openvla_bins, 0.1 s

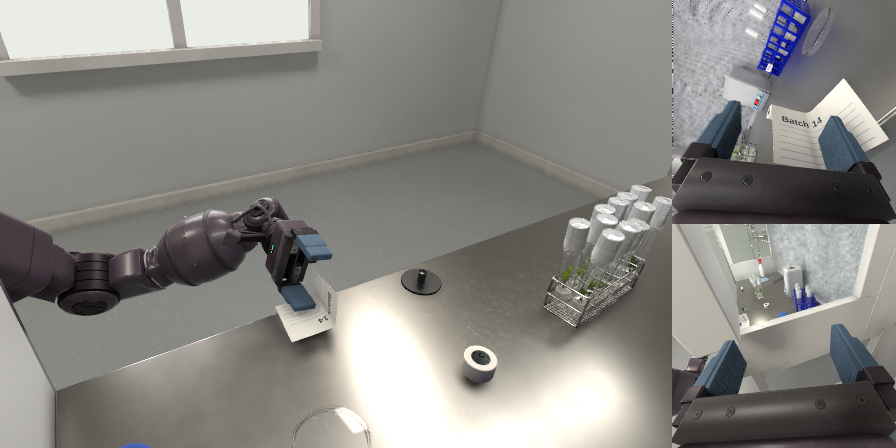R -573 59 108, 98 -3 22, 20 48 -85, 94. L -41 86 671, 49 52 -70, -28 85 44, 87. Camera 487, 2 -85 -53

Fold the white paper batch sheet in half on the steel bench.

128 128 128 128 128 128 255 130 123 127 115 117 142 245
